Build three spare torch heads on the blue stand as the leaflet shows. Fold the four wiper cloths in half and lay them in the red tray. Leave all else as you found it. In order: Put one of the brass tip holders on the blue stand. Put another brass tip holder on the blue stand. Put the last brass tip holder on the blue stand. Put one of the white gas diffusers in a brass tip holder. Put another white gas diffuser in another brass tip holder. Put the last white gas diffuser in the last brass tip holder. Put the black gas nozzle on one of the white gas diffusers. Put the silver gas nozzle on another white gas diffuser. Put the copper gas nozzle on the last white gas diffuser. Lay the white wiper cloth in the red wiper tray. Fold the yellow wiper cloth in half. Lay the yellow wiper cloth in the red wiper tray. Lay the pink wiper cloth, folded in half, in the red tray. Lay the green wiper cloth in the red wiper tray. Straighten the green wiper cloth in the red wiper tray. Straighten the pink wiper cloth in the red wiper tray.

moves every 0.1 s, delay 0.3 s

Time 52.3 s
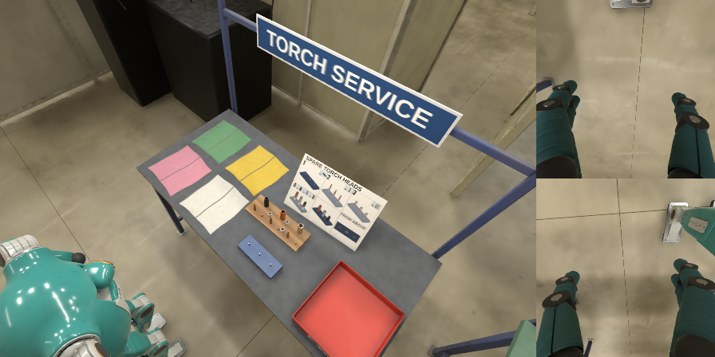C554 R396923253500600500430500571126t500425646i512574647m488574647e416798224 L258917384500600500427500432126t500575645i512426647m488426647e218797367

hold
hold
hold
R511491508 L511489517500494500500
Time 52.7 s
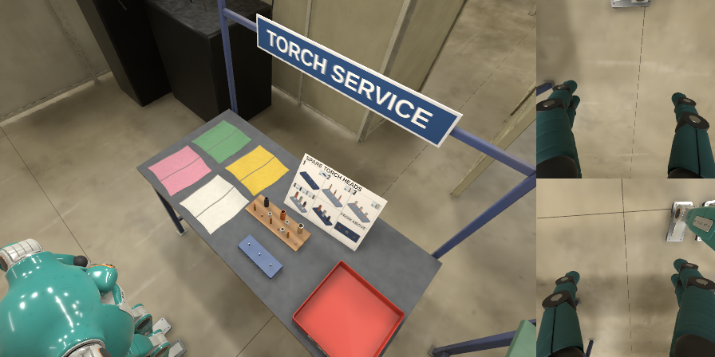C554 R400923250500600500429500571126t500425646i512574647m488574647e420798222 L261917381500600500427500431126t500575645i512426647m488426647e221797364

R523482515 L522478534500487500500
R529479519 L527474542500485500500
R526479519 L526474540500484500500e506500516
R525478519 L527473538500484500500e508502515
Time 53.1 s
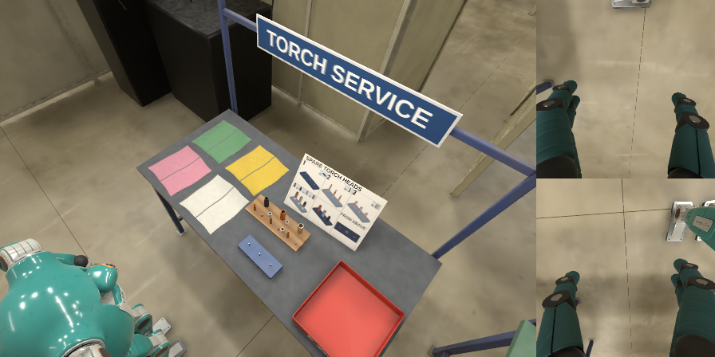C554 R404921253500600500429500571126t500425646i512574647m488574647e424795223 L265913386500600501432501427126t500575645i512426647m488426647e222796367

R525478519 L528472536499484500500e510503517
R525478519 L528471536500483500500
R522478519 L528471534500482500500
R523476521 L529469534500482500500
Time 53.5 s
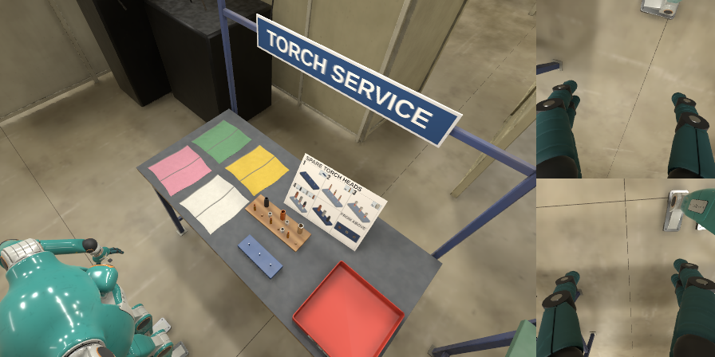C554 R415911261500600500429500571126t500425646i512574647m488574647e433787227 L277901403500600500452500413126t500575645i512426647m488426647e226797375

R522475520 L529469531500482501500
R521475520 L528469526500482500500e517507515
R520475520 L527468522500482500500e516507512
R519474520 L525469518499481500500
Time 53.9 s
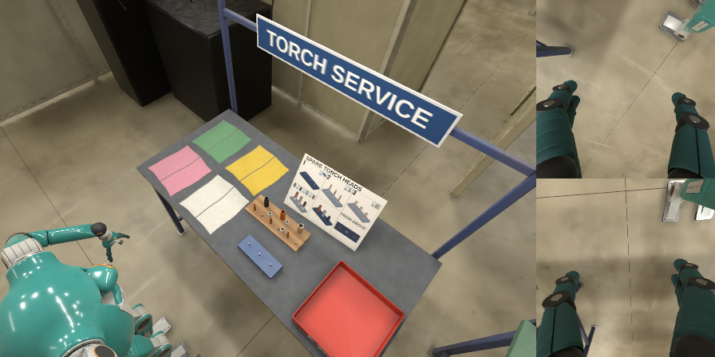C554 R425902268500600500429500571126t500425646i512574647m488574647e438780230 L288890416500600500474500404126t500575645i512426647m488426647e230798381

R518472521 L525468515500481500500
R516472521 L524468510500482500500
R514472521 L524467507500482500500e517506510
R513471520 L524466504500482501500e519507510
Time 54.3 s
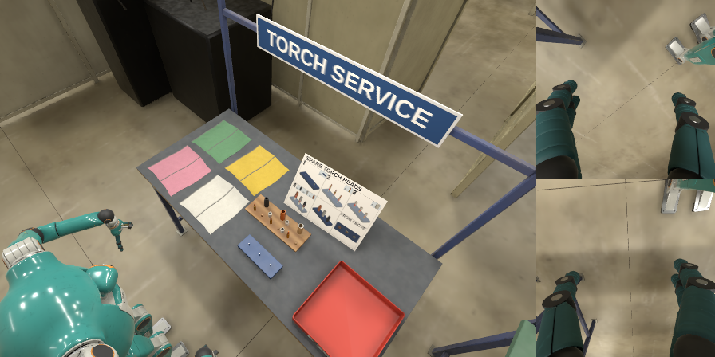C554 R435889278500600500429500571126t500425646i512574647m488574647e444770234 L301874427500600500506500400126t500575645i512426647m488426647e239800389

R512469520 L524465501500481501500e519504513
R510468520 L525464499499481500500e515493520
R507468520 L525464497499482500500e512482528
R505467520 L524463495500482500500e512476531
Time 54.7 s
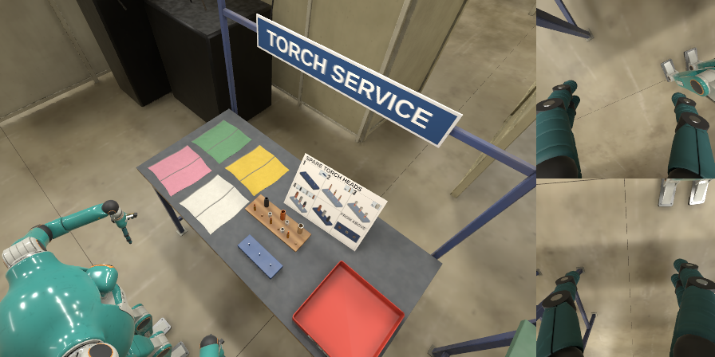C554 R441876287501600500429500571126t500425646i512574647m488574647e447762236 L311858429500600501533501406126t500575645i512426647m488426647e246802394

R503468518 L524465492499481500500e513475530
R503467519 L525464491499481500500e515473529
R503467520 L524465489499481500500e518473528
R501468519 L523467488499482500500e519476524
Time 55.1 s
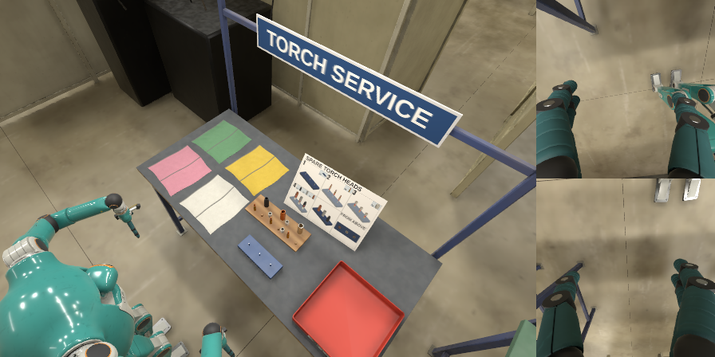C554 R444862296501600500429501571126t500425646i512574647m488574647e449755238 L322842427500600501559500419126t500575645i512426647m488426647e252793407

R500468519500500501500 L523469487499482500500e521478522
R500466521 L522469487500481500500e522478520
R499468520 L521473485499481501500e523479517
R499468520 L521474486499481500500e523478515
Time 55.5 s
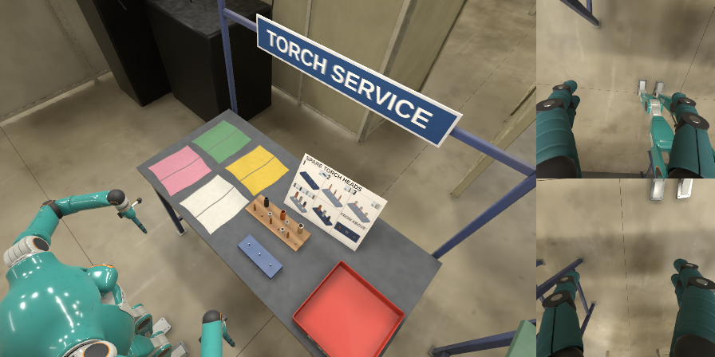C554 R445849303501600499429501571126t500425646i512574647m488574647e450751240 L331829423500600500577500436126t500575645i512426647m488426647e258785415

R499468521 L519477486500481500500e522478514
R497469521 L518481485499481500500e521479513
R496467521 L518482485499482500500e521478511
R496467520 L517482484500482500500e522478509
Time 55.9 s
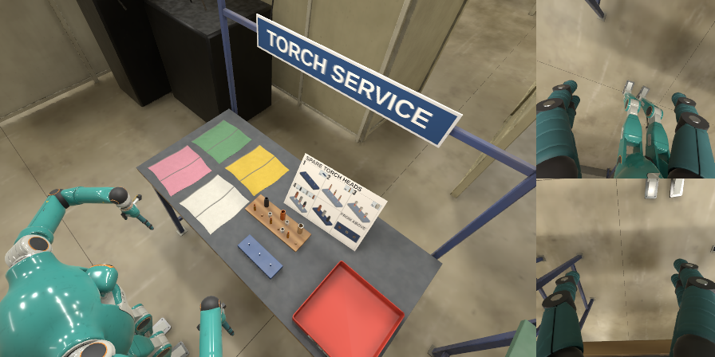C554 R445833313500600500429500571126t500425646i512574647m488574647e451744245 L342815416500600501593500464126t500575645i512426647m488426647e270773425

R496469520 L517484483500481500500e523478508
R494470521e502489517 L518485482499481500500e524478507
R493469521e502488517 L518485481499482500500e525479505
R492469522501500500500e501489518 L517486480500482500500e527486503
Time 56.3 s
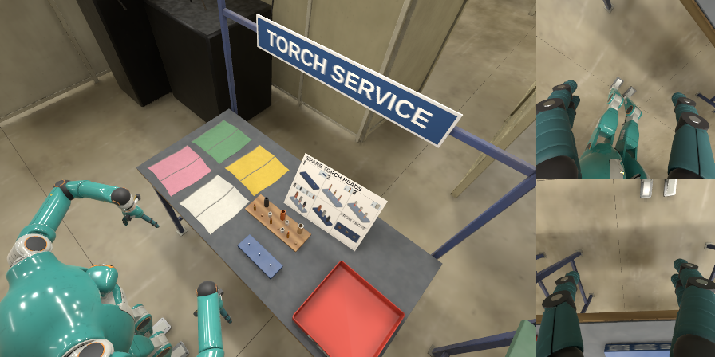C554 R443820321500600500429501571126t500425646i512574647m488574647e452741250 L348808410500600501599500488126t500575645i512426647m488426647e278765428

R490471521 L517488479500481501500e527489502
R488471521 L517488478499481500500e528486500
R486471522 L517488477499481500500e528490499
R484473522 L517490476500482500500e529493497
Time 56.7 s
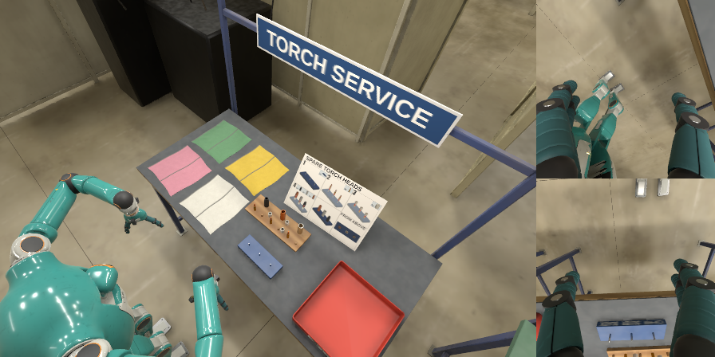C554 R440805332500600500429500571126t500425646i512574647m488574647e453735259 L357801400500600501598500520126t500575645i512426647m488426647e292756431

R483474521 L517491475500482500500e529487496
R481474521 L515493474500481500500e528487495
R481477520 L513496476500482501500
R489485512 L508497485499489500500
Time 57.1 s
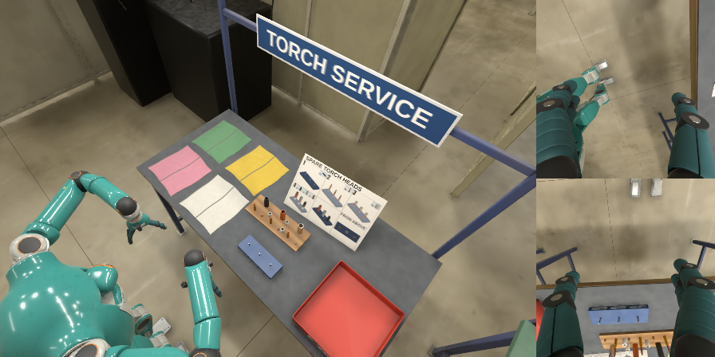C554 R433792341501600500429500571126t500425646i512574647m488574647e453731270 L365796390500600501588500547126t500575645i512426647m488426647e305750429

R497495504
hold
hold
hold
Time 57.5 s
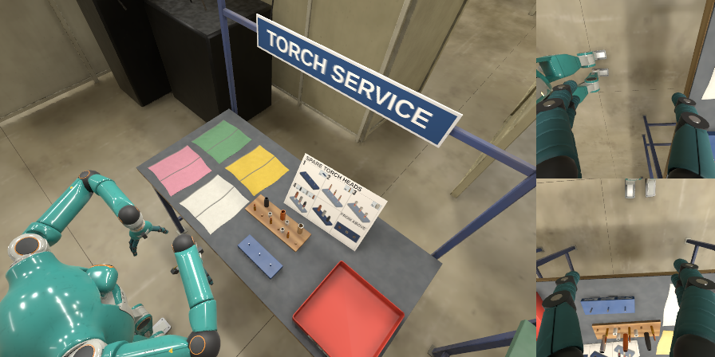C554 R428784348501600500429500571126t500425646i512574647m488574647e452728277 L369795382500600500577500564126t500575645i512426647m488426647e312749428

hold
L501500500
R500501500 L501501500
L501501500
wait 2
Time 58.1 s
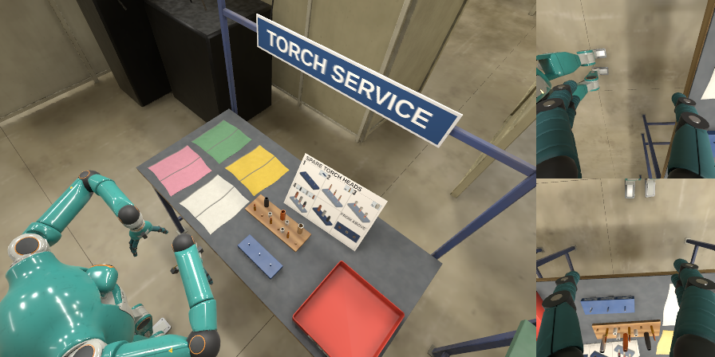C554 R428784348501600500429500571126t500425646i512574647m488574647e452729277 L369795381500600500577500564126t500575645i512426647m488426647e312749428

hold
B506499500
B515497500
B526495500
R504502502 L503501502500500501500 B537494500
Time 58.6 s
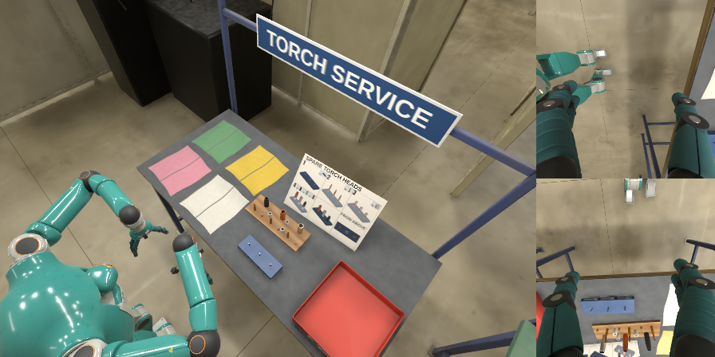C554 R428785348501600500429500571126t500425646i512574647m488574647e452729277 L370795381500600500577500564126t500575645i512426647m488426647e312750428

B546493501
B553491501
B558490501
B562490500
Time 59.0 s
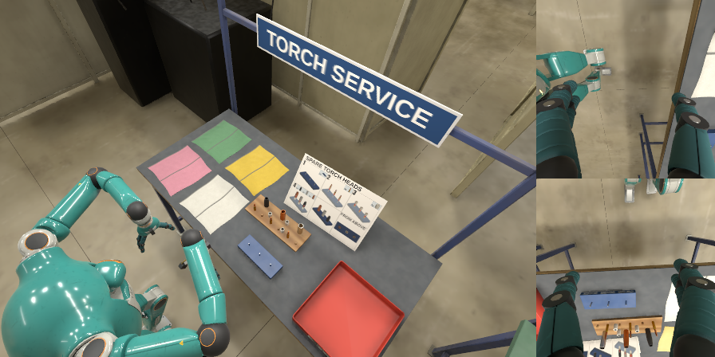C554 R436784354501600500429500571126t500425646i512574647m488574647e461729283 L378795387500600500577500564126t500575645i512426647m488426647e321749434

B564490500
B564489501
B562489501
B559490500
